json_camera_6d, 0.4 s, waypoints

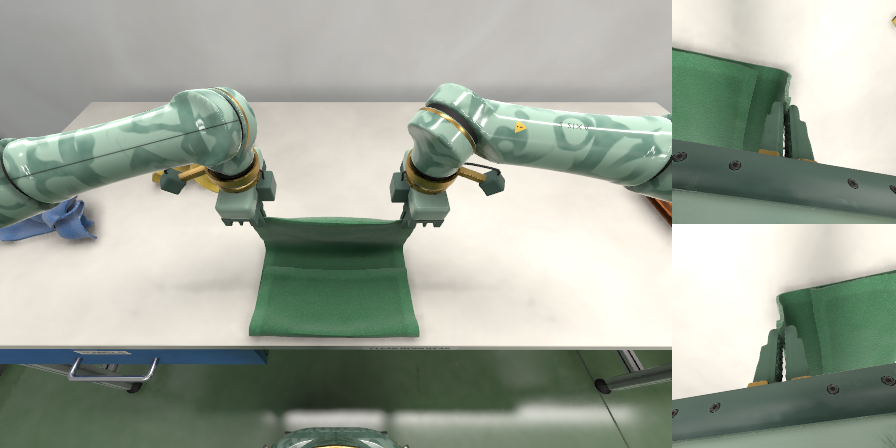R 128 -7 501, 0 49 87, 0 87 -49, 6. L -137 -10 501, 0 48 88, 0 -88 48, 4. Base. Head 0 52. Camera 1323, 0 -61 -79
{"right": {"position": [0.128, -0.007, 0.501], "rotation": [1.000, -0.002, 0.006, 0.004, 0.872, -0.490], "gripper": 0.006}, "left": {"position": [-0.137, -0.010, 0.501], "rotation": [-1.000, -0.002, 0.001, 0.003, -0.877, 0.480], "gripper": 0.004}, "base": [0.000, 0.000, 0.000], "head": [-0.001, 0.907]}

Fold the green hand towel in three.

{"right": {"position": [0.128, -0.006, 0.498], "rotation": [1.000, -0.002, 0.005, 0.005, 0.874, -0.486], "gripper": 0.007}, "left": {"position": [-0.137, -0.010, 0.498], "rotation": [-1.000, -0.003, 0.001, 0.003, -0.880, 0.474], "gripper": 0.000}, "base": [-0.039, 0.000, -0.001], "head": [-0.003, 0.908]}
